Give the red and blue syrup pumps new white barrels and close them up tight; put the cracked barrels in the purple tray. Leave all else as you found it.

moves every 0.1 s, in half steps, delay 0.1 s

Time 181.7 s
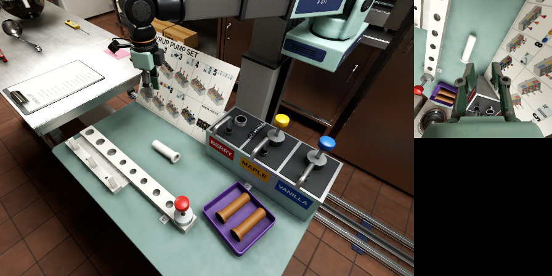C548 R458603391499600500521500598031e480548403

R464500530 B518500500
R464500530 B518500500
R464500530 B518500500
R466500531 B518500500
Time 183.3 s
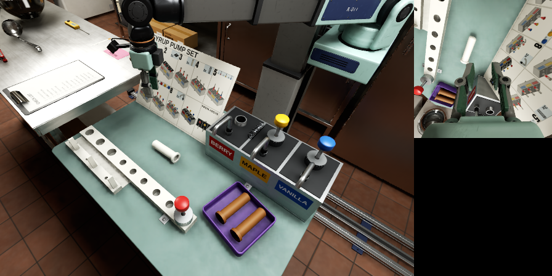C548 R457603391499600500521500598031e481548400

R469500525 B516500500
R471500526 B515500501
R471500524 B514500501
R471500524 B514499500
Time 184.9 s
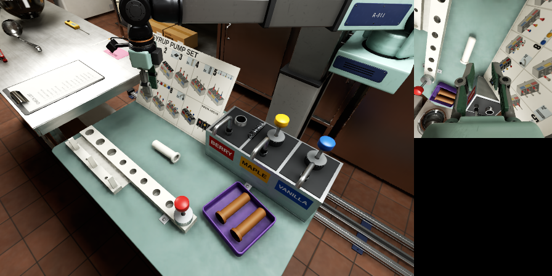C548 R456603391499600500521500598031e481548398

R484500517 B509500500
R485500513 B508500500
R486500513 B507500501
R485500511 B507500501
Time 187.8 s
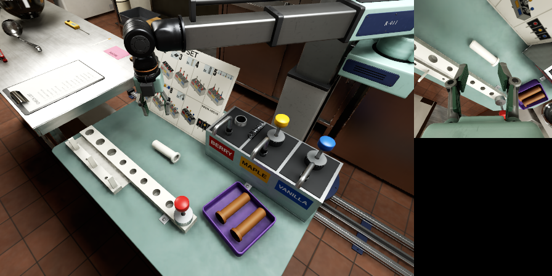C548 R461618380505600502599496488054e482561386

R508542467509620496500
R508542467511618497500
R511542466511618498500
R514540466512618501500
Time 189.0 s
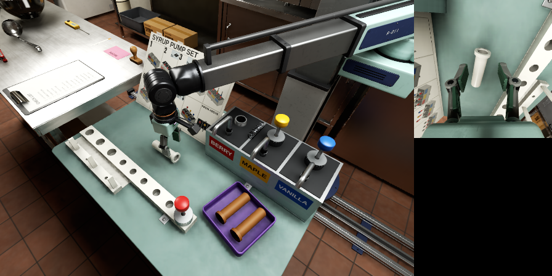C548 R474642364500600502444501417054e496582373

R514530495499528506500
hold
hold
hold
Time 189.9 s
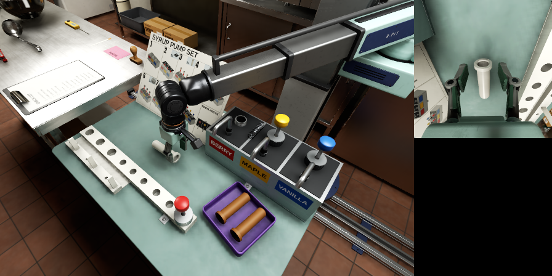C548 R475649364498600502438500422054e499588372

R500544500
R500532500
R502520500
hold
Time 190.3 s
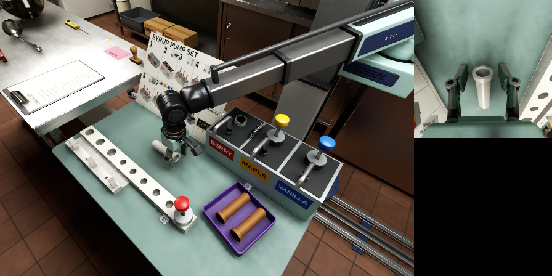C548 R475655364498600502438500422054e499594372

hold
hold
R500500500500500500473
hold
hold
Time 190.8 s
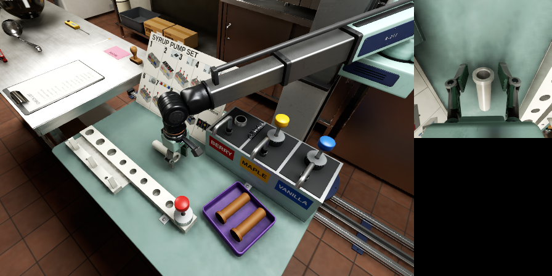C548 R475655364498600502438500422038e499594372

hold
hold
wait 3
R498480500
R500458500500502500500
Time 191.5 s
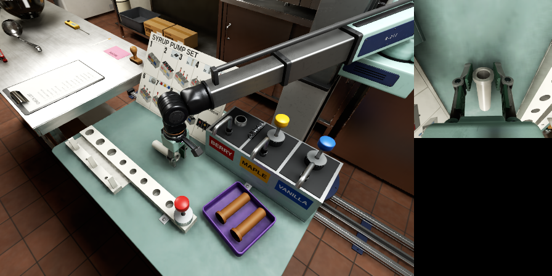C548 R475655364498600502438500422037e499594372

R501426502491516502500
R507404506483536502500
R514386510470558503500
R527380515460572505500
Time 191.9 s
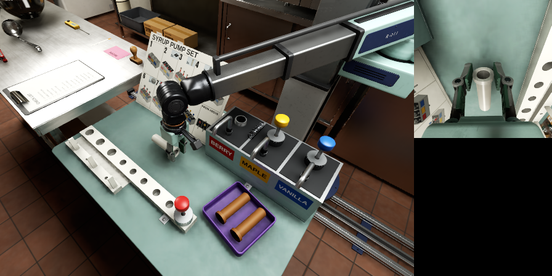C548 R476643364497600496429495430037e501581377

R542380521449578506500
R555382526442576509500
R569386529439568512500
R579390532439558514500
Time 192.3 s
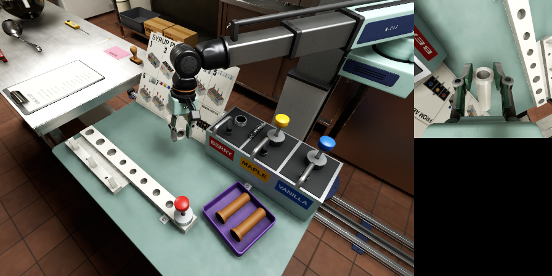C548 R483623368487595471407478471037e517567394

R587396532437550515500
R589402530435544515500
R573428522448530512500
R542458512469516509500
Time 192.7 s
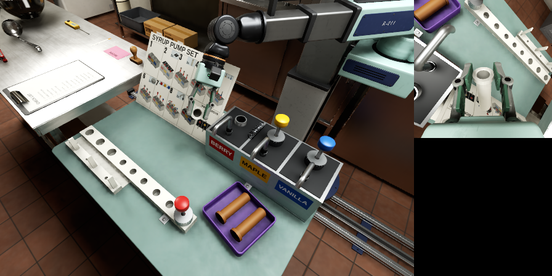C548 R499604374466575443407467513037e543562412

hold
R500498500
R500502502500500500500
hold
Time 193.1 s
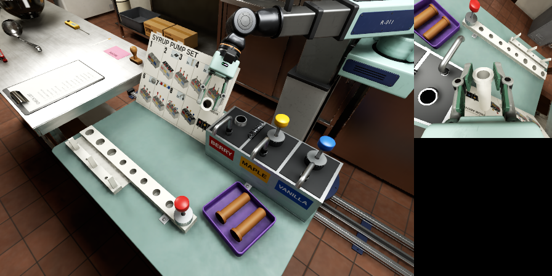C548 R501602374463571440408466517037e546562414

R500500500
hold
R502500499
R503500495 B500500498
R504500491500498500500 B501500495
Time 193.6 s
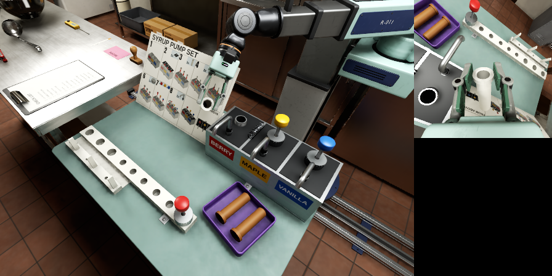C548 R501602374463571440408466517037e546562414

R506500483500496500500 B502500492
R508500477 B502500490
R511500472500494500500 B502500489
R512500468500494500500 B502500487
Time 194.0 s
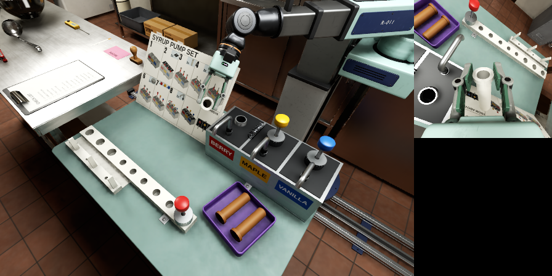C548 R500602375462571441408466518037e546562414

R516500461500492500500 B503500484
R517500457500490500500 B504500482
R518500453500490500500 B504500480
R519500447500490500500 B504500479
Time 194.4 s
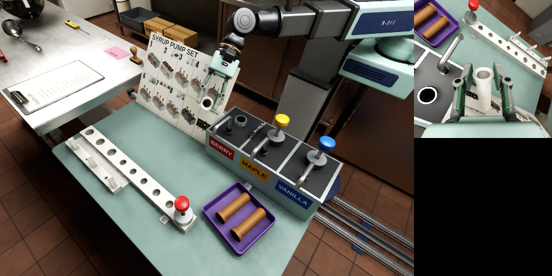C548 R500602375462571441408466517037e546562414

R520500445500490500500 B504500478
R520500443500488500500 B505500477
R523500440500488500500 B505501476
R521500439500488500500 B505501476
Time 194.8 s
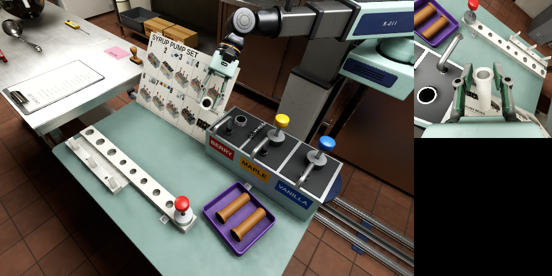C548 R500602375462571441408466518037e546562414

R523498438500488500500 B504500476
R522500437500488500500 B504500475
R522500437498488500500 B505501475
R523498440498488500500 B505501476
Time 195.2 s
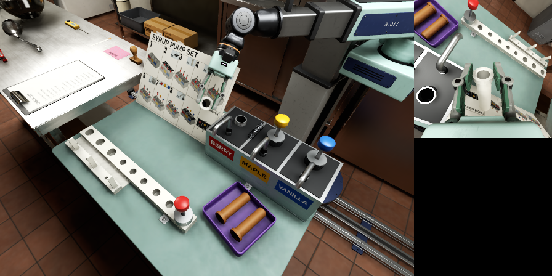C548 R500602376462571441408466518037e546562414

R521500439500488500500 B505501478
R518500443500488500500 B504501479
R517500449500488500500 B504501480
R516500450500490500500 B503501481
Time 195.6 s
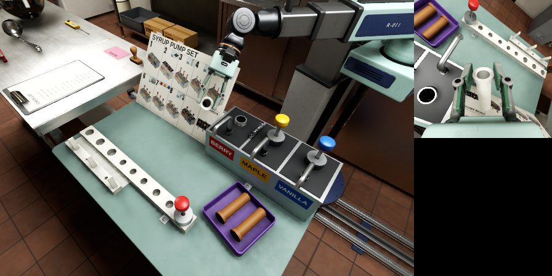C548 R500602375463571440408466517037e546562413

R515500454500492500500 B503501482
R514500458500492500500 B503501484
R513500464 B503501487
R510500469500494500500 B502500489
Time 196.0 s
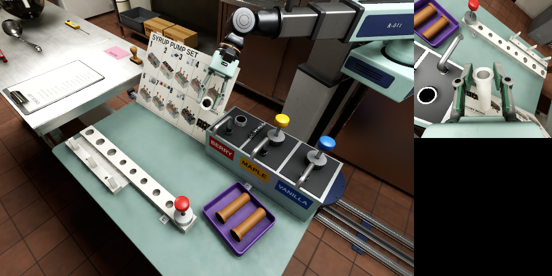C548 R500602375463571440408466517037e546562413

R508500477 B501500491
R505500481500496500500 B501501494
R505498489 B501501496
R502500492500498500500
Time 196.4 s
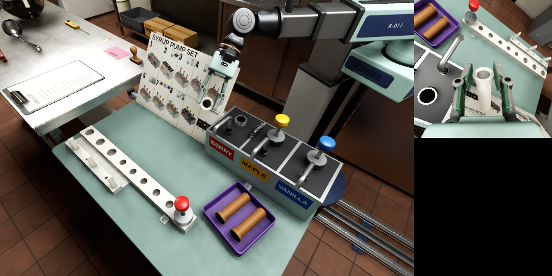C548 R501602374463571440408466517037e546562412

hold
R500500500
hold
hold
R502498500
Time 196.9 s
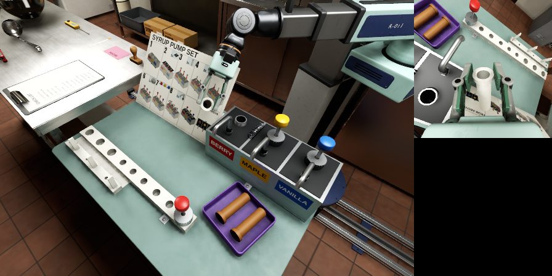C548 R501602374463571440407466517037e546562412

R506492499494504501500
R516482502483508502500
R535466507466516504500
R557452510450522504500
R581444516435526503500
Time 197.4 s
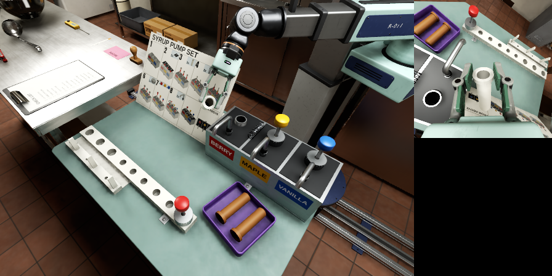C548 R505597375457560433410469529037e554563417

R592444518426526500500
R595450517420522499500
R585458513420516499500
R566476510432510502500
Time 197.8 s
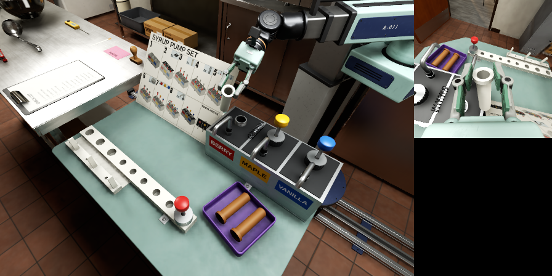C548 R519590378448532421414484549037e575571426

R545494509446506503500
R528512513467504502500
R516522512
R508520510
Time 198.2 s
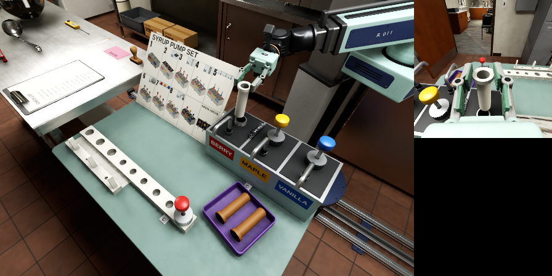C548 R527589380445507417417500555037e583581429

hold
hold
hold
hold
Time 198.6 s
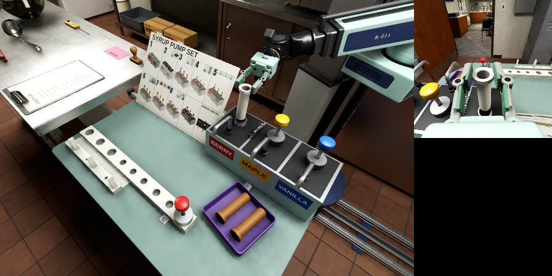C548 R527591380445507417417500555037e583582429

R505506503
R508514508
R508524508
R504532507
R501548502
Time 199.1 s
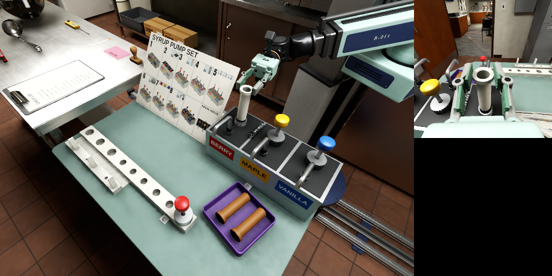C548 R529595382445507417417500555037e584585430

R500564502
R500584500
R500598500
R500598500
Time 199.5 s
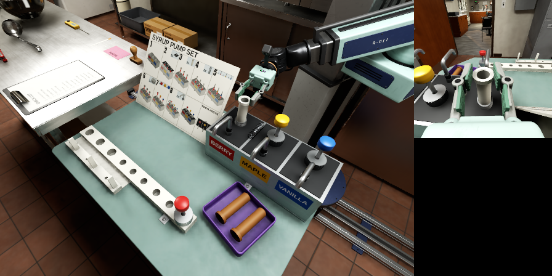C548 R529607382445506417417500555037e584595430

R500588500
R500566500
R500546500
R500524500
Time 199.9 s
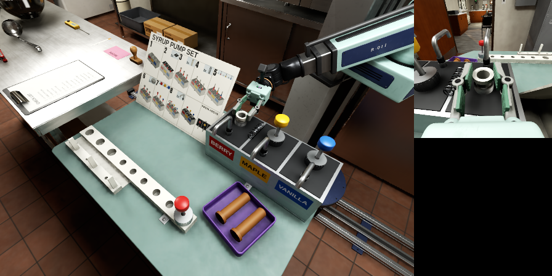C548 R529620382445506417417500555037e583605430

hold
hold
hold
R500500500500500500515
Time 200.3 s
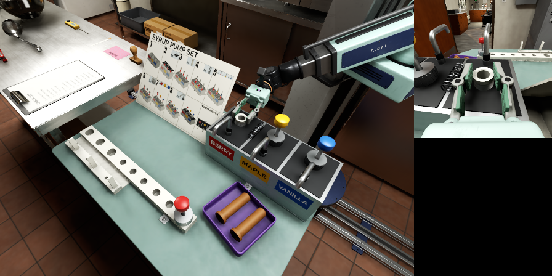C548 R529621382445507417417500555037e583606430

hold
hold
hold
hold
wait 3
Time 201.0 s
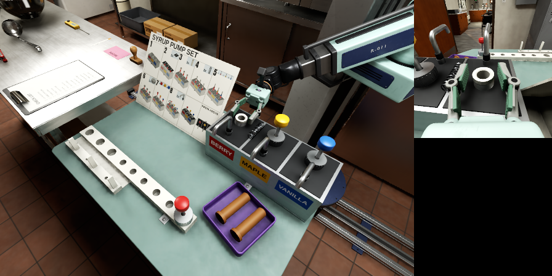C548 R529621382445507417417500555052e583606430

R500498500
R500482500
R500462500
R502442499503500497500
R507436496509498490481
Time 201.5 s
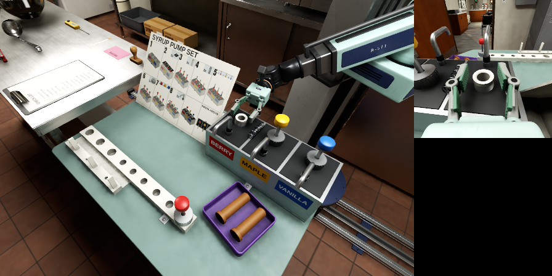C548 R529617382445507417416500555052e583602430

R520452486526494471500
R534476479542492453500
R549496475556494440500
R560504475563498435500
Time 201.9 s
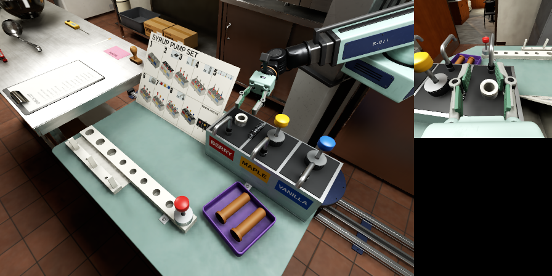C548 R532610379452530418415506552033e584584427

R560510482561502443500
R548514489549504459500
R532516495533504475500
R517512498
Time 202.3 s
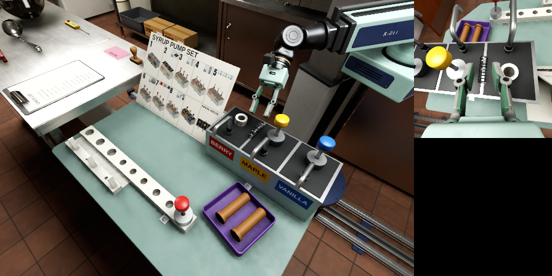C548 R542611376466567434418514556033e586570417

hold
R502502500502500499500
hold
hold
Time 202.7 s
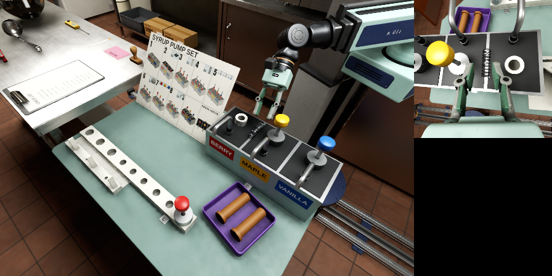C548 R543612376468571438419514557033e586570416

R497514495
R496528491
R494544490
R496548493
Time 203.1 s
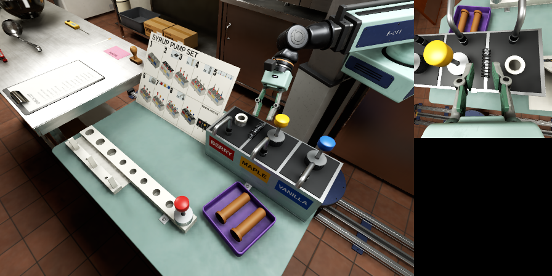C548 R543615375468571438419514557033e585573415

R499544498
R500534498
R500522500
hold
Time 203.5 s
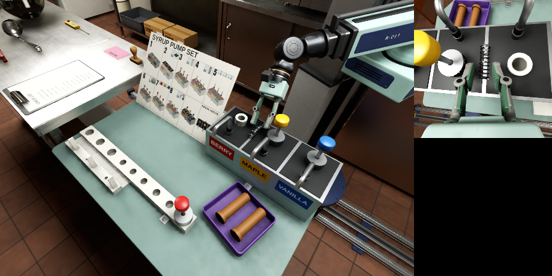C548 R542622374468571438419514557033e585578415

hold
hold
R500500500500500500480
hold
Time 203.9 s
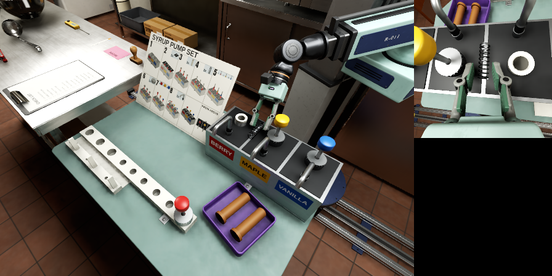C548 R542623374468571438419513557033e585578415

hold
hold
hold
hold
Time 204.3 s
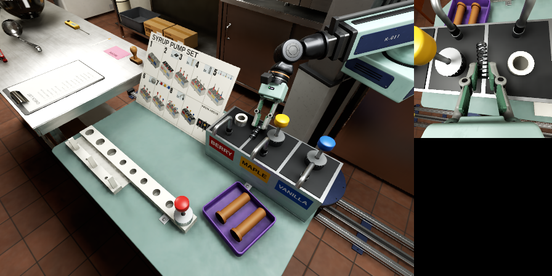C548 R542623374468571438419513557019e585578415

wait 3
R500484500
R500466500500498500500
R498452501504490507500
R495450503510478519500
